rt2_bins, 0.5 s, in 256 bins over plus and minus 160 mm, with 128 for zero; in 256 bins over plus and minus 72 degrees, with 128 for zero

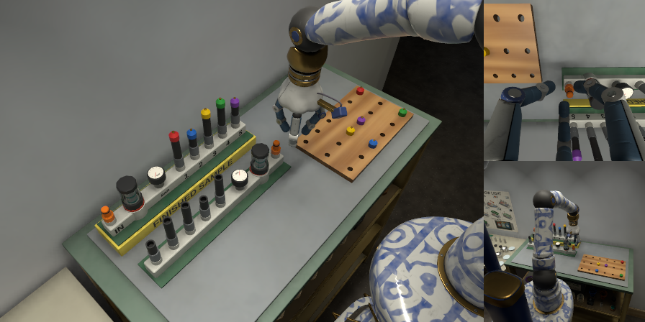R 499 40 140, 1 1 -100, 41 91 1, 32, tips 0 -24 147, 21 12 147, -21 12 147. Base. Camera 123 523 770, 48 -42 -77, -66 -75 -1

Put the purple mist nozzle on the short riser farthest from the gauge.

0 120 36 109 128 128 128 197 128 128 128 128 128 128 128 128 128 128 128 128
